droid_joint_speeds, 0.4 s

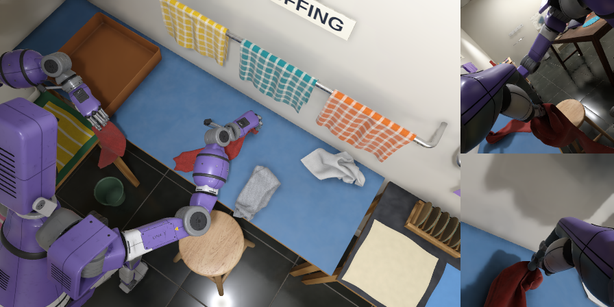R joints 91 33 -52 68 11 -53 56, 769 -285 837, 39 -13 -91, 87 -28 41, 0, tips 10 53 121, 20 40 121, 4 56 128, -13 47 122. L joints 130 62 -85 113 143 -65 -60, 401 96 1008, -7 -32 -95, 24 92 -32, 0, tips 17 -45 124, 21 -57 127, 3 -50 125, -12 -46 122. Torso joints 326. Base. Camera 209 -551 2126, 30 19 -93, 57 -82 1

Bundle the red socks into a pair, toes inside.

[0.01, 0.01, 0.00, 0.02, 0.01, -0.02, -0.01, 1.00, 0.000, 0.000, 0.000, 0.000, 0.000, 0.000, 0.000, 0.000, 0.000, 0.000, 0.000, 0.000, 0.06, -0.20, -0.10, -0.22, 0.07, -0.27, -0.25, 1.00, 0.000, 0.000, 0.000, 0.000, 0.000, 0.000, 0.000, 0.000, 0.000, 0.000, 0.000, 0.000, -0.008, 0.000, 0.000, 0.000]
